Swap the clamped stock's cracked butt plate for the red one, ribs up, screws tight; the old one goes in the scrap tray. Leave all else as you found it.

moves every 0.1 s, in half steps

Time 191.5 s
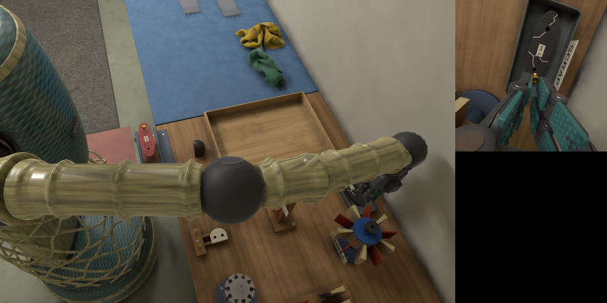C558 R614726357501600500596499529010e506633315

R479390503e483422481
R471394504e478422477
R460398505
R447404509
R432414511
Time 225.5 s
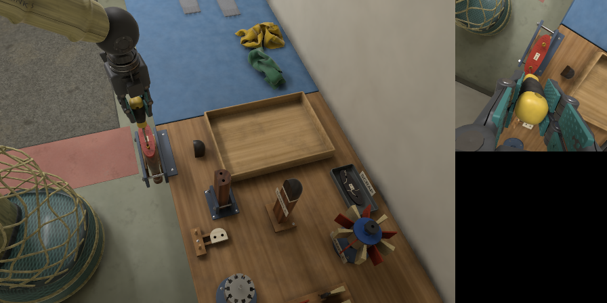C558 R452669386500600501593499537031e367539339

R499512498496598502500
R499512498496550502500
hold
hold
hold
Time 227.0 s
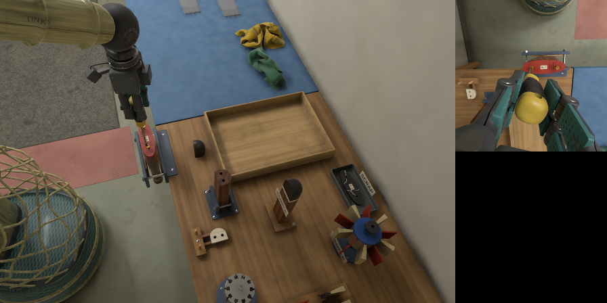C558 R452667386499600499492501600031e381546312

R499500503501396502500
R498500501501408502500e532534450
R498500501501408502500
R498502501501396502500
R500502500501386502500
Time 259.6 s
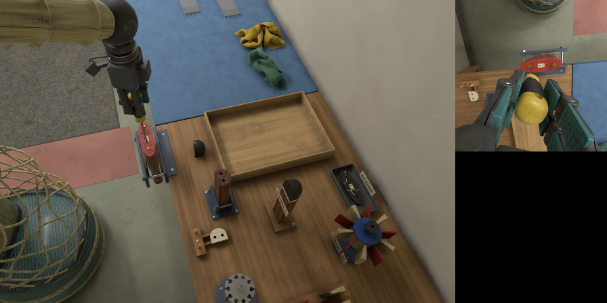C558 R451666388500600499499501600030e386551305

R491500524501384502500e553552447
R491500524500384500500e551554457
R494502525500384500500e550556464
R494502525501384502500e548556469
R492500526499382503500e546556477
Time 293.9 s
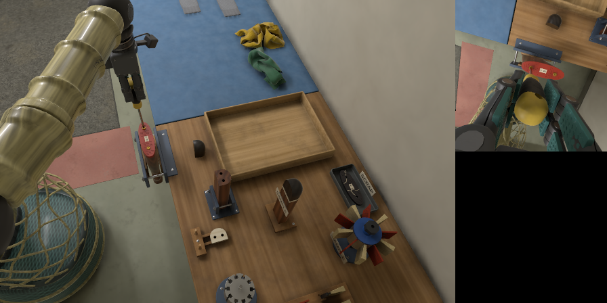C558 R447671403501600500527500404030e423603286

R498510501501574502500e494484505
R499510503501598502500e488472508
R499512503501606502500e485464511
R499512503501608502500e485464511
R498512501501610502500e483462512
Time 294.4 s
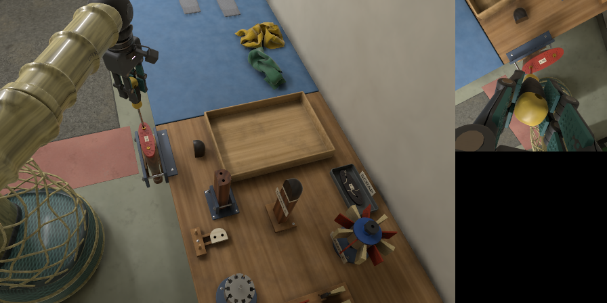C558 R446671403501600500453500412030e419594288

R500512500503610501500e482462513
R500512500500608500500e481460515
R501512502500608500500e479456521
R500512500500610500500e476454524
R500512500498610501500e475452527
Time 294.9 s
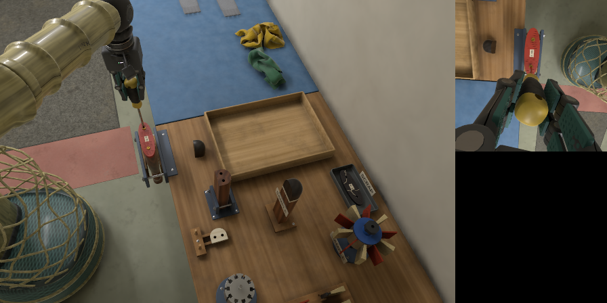C558 R446671403501600501400501503030e413582292

R499512498498612501500e472450530
R497512499498614501500e470448536
R497512499499614503500e467448539
R498512501499614503500e464448545
R498512501499616503500e462448551
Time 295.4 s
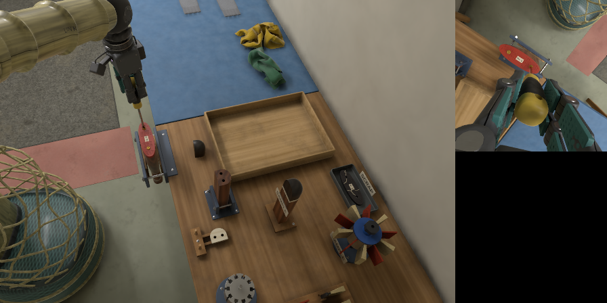C558 R446671403501600501445500583030e403567300

R496514502499618503500e460448556
R496514500499618503500e458448561
R497514499499620503500e453450565
R500514500501620502500e452452573
R500514500499620503500e449454581
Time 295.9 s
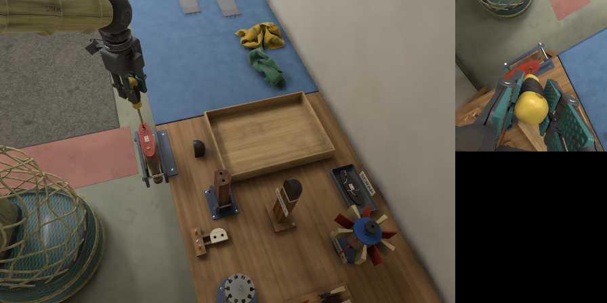C558 R446671403501600501559499581031e389552316

R500514500498620501500e446458589
R499514498496622502500e442464595
R501514497496598502500e454474583
R498514496496550502500e479490549
R498514496496516502500e497500521
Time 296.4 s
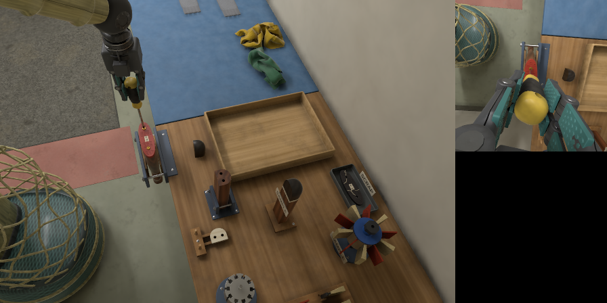C558 R446671404501600501600499507031e376543333

hold
hold
R500500500
R500488500497492503500
R500486500497450503500
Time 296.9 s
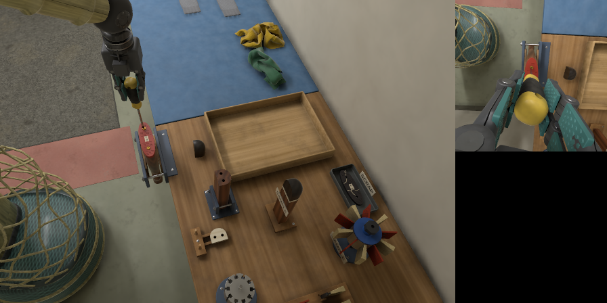C558 R446670403501600500600499505031e376543333

R498492501500406500500e549526429
R499500498501386502500e562538414
R504502498501382502500e564546418
R503500501501382502500
R499500503500382500500e556556430
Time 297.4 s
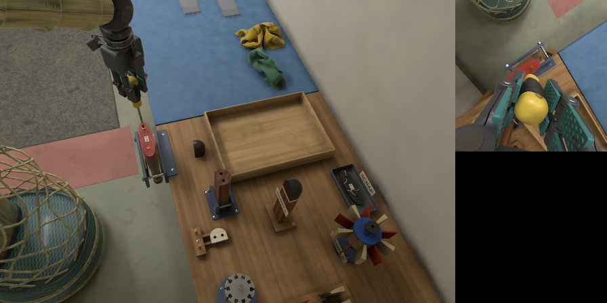C558 R446669403500600500547500588030e391553314

R498500501500382500500
R502500499501382502500e553560443
R503500501499384503500e551560448
R501502502500386500500
R499502503500388500500e542558461
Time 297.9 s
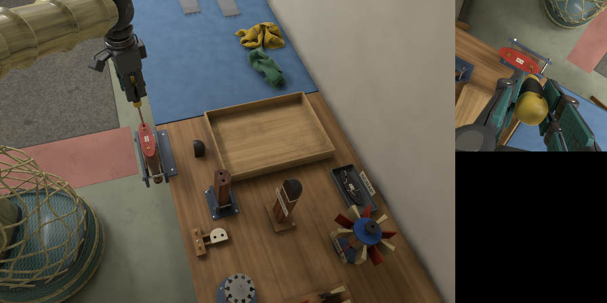C558 R447669403500600500442500581030e404569299

R498500501500388500500
R502502499499390503500e535556471
R500502500499392503500e534556473
R500500500500392500500
R500500500500392500500e526548479
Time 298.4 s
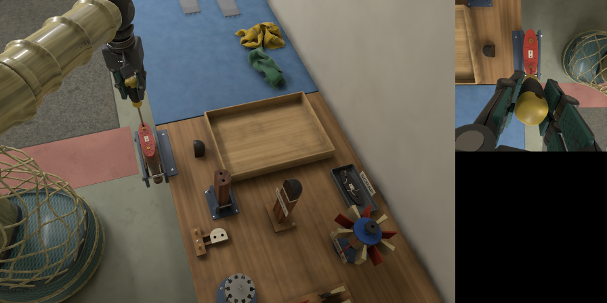C558 R447669403500600500400500491030e414584291

R498500501500392500500e527552483
R501502502500392500500
R501502502498392501500e523546487
R498500501498394501500
R500500500500394500500e519544489
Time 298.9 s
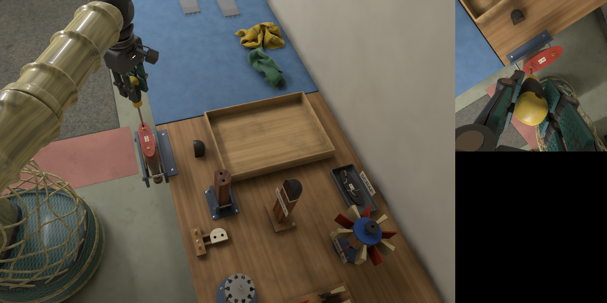C558 R447670403500600499456500410030e420596287

R500498500501394502500
R500500500498396501500e516542493
R499500503500428500500
R499500503500470500500
hold
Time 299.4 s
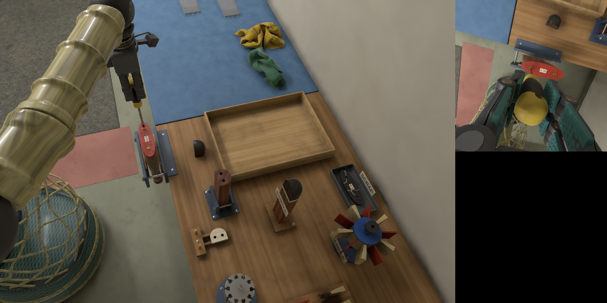C558 R447670403500600500527500404031e423605285

hold
R498504501
R498508501
R498512501
R500516500500508500500
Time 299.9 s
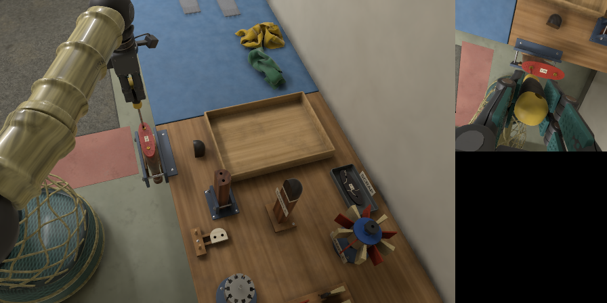C558 R447671403501600500527500404031e423605285

R498512501500544500500e499494503
R500514500501582502500e494480505
R501514502501602502500e488470508
R499514503501604502500e487468510
R499514503500588500500e488474508
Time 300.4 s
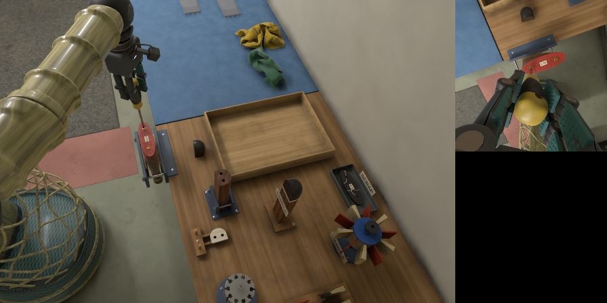C558 R447671403501600500466500406031e421598287

R500514500501570502500e492480506
R500514500503560501500e493484503
R500514500503556501500e493484503
R500514500500556500500e492484506
R501514502500556500500e493484508
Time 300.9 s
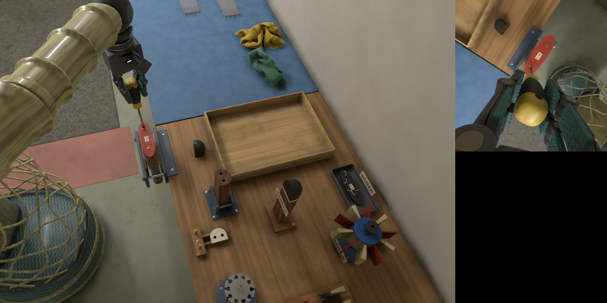C558 R446671403501600500415501448031e418591289

R503514501501556502500e493482508
R502514499501556502500e493482508
R500514500500556500500e491482509
R500514500500554500500e490480511
R500514500498554501500e491480513
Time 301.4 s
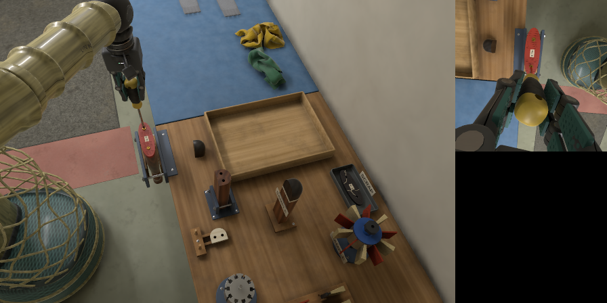C558 R446671403501600501400501496031e414585291

R500514500498556501500e491480513
R499514498498556501500e489478514
R499514498499556503500e489478514
R499514498499556503500e490478516
R499514498499556503500e489478518
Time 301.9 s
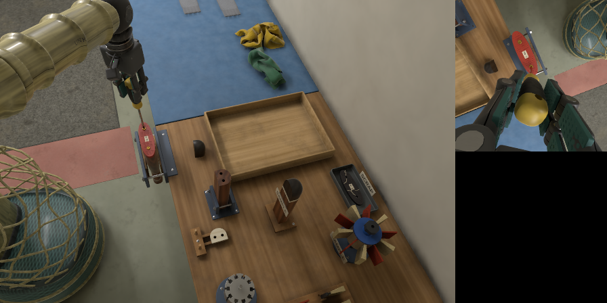C558 R446671403501600501411501546031e410578294

R497514499499556503500e489480518
R497516499499556503500e489480520
R498516501499556503500e489480520
R498516501499556503500e489482520
R500516500500556504500
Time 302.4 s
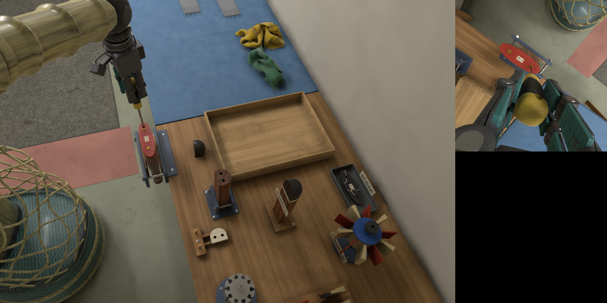C558 R446671403502600500446501584031e405570299

R499516498500556504500
R497516499502556504500
R498516501501556502500e488480521
R498516501501556502500e490484522
R500516500501556502500e487482524
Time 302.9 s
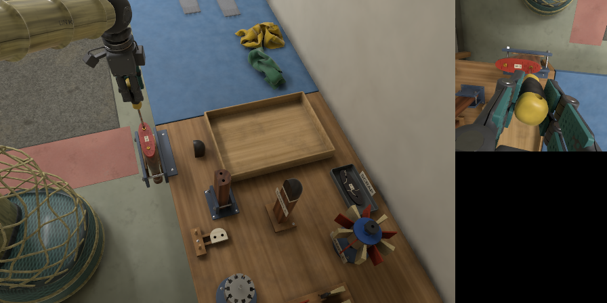C558 R446671403502600500490500600031e400563304

R498516501501554502500e486482526
R498516501501556502500
R500516500501556502500
R500516500501556502500e485482529
R500516500501556502500
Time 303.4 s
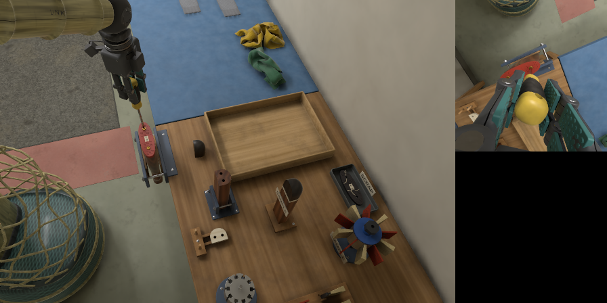C558 R446671403501600500541500591030e393556311

R500516500501556502500
R500516500501556502500
R500516500498556501500e482484537
R502514499498556501500
R501514497499556503500
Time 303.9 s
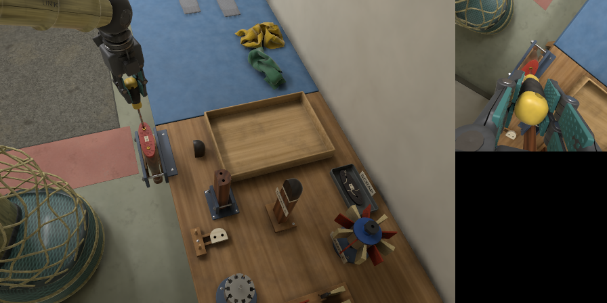C558 R446671404501600500584499555030e387550320

R501516497498556501500
R501500502500498500500e502500499
R501500502
hold
hold
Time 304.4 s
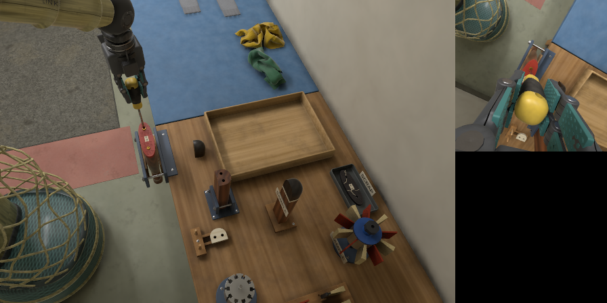C558 R446671403500600501588500547031e386549321

hold
R501506502497500499500
R502512499498502501500
R501512497500512500500
R499512498499522498500
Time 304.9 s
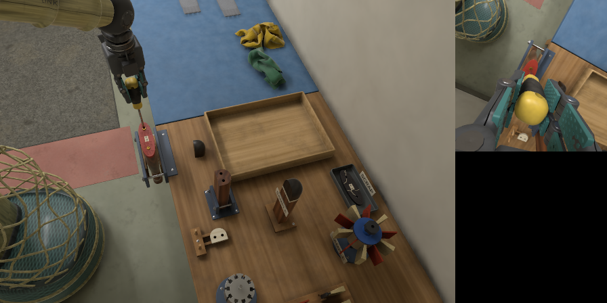C558 R446671403500600501590500544030e385548322

R500512500497524499500
R501512502497520499500
R502512499498512501500
hold
hold
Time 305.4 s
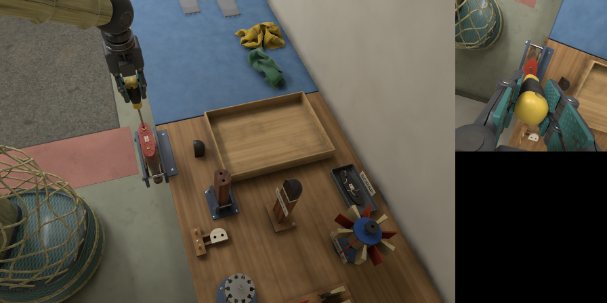C558 R446671404500600501594500533030e383547326

hold
R500500500497496499500e503502497
R500488500498490501500e501502488
R501474497498492501500e494498487
R500466496500500500500
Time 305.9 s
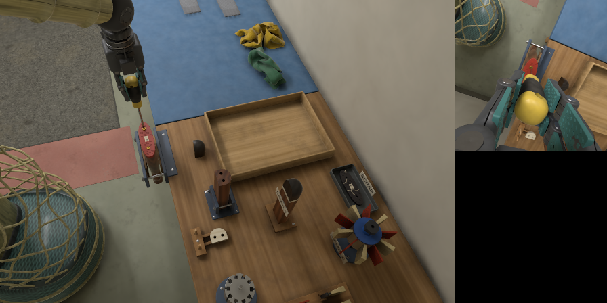C558 R446669403500600499593500537031e383547324

R505468478500514500500
R514472449500528500500
R526482418500544500500e472482467
R531492395502556499500e470482463
R535504389502562495500e468482468
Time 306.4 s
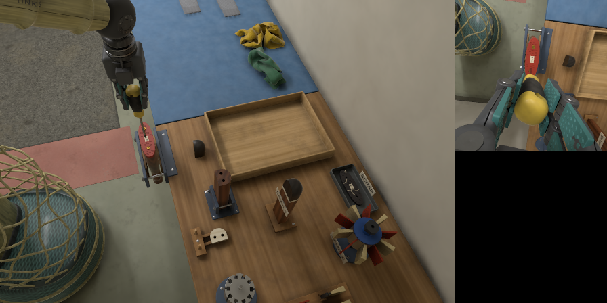C558 R451663387500600501600500507031e376543316

R535518394503562488500e465482481
R530542407511560475500
R527562424519556460500
R518570448524550456500
R511572471525544458500
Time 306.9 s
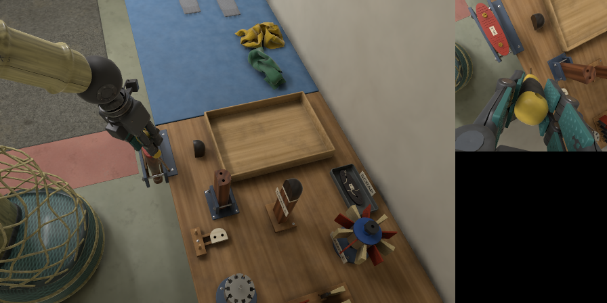C558 R459676364527596509586480453030e366538318

R508574483526540462500
R505578491531538462500
R504580498535536462500e556532560
R503580501536534464500e591550498
R503580497538532467500e613568444
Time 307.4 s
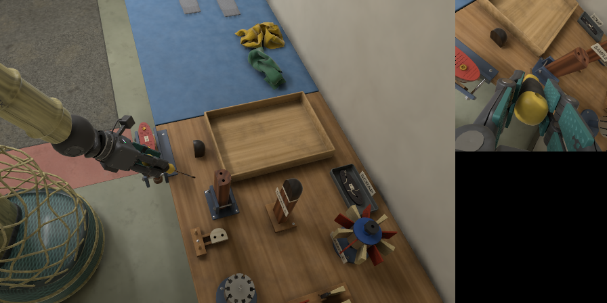C558 R461696362563576519554476419030e377544334

R501578497539528471500e623586424
R500574500539526471500e628602424
R500570504535518471500e626616438
R500572504529512471500e617628453
R500572504526508470500e609638464
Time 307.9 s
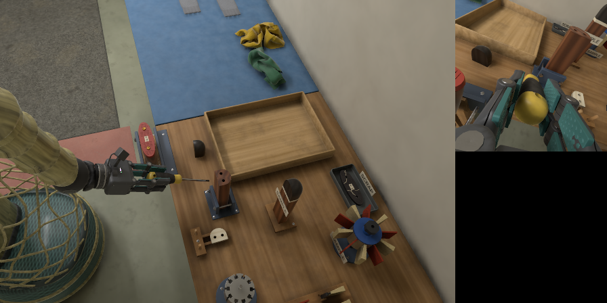C558 R462716361584549525531494405030e409571317

R500572504523504468500e602648478
R500574504517502466500e592656495
R500576504512500464500e581660518
R498572505510498465500e565650527
R498564505508498470500e548636500
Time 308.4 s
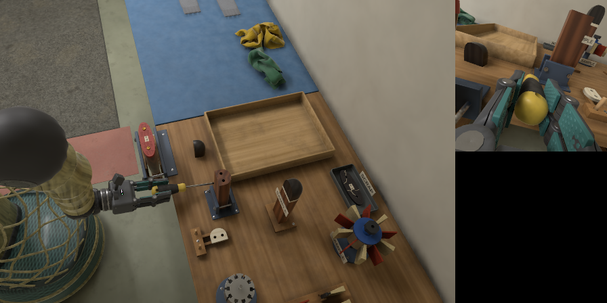C558 R462736361594517528529500404030e432611318

R497548503506500480500e530608469
R498528501e513564461
R498512501501500497520e504526476
Re500510491
hold
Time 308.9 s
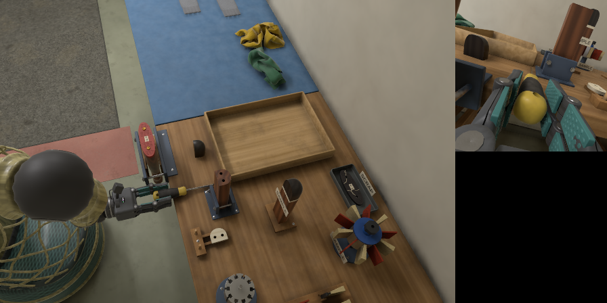C558 R462743361596507528528499404045e436627311

hold
hold
hold
R499496503494498520505e486466454
R496494502489498538500e471440408
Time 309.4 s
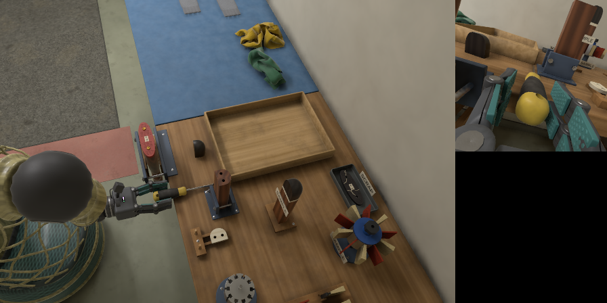C558 R462744361595509529529499404051e435624308

R495490498486500551500e459412411
R497492499482500561500
R504490505481500564500e445372481
R510490507481500564500e446386492
R512492503481500564500e450390525
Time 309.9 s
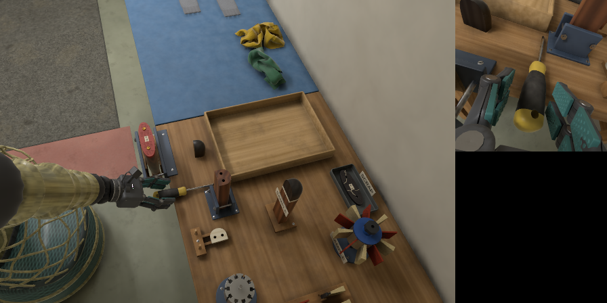C558 R463742362578558523529499404056e423597295

R514492502482498561500e454390578
R511490506485500553500e457400623
R510488507487500543463e460420644
R505492502492500526500e474452606
R504496498e488482552
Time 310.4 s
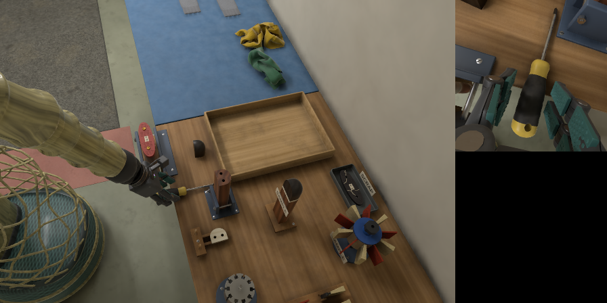C558 R466739363541590513530500404042e413575321

Re497496517
hold
hold
hold
hold
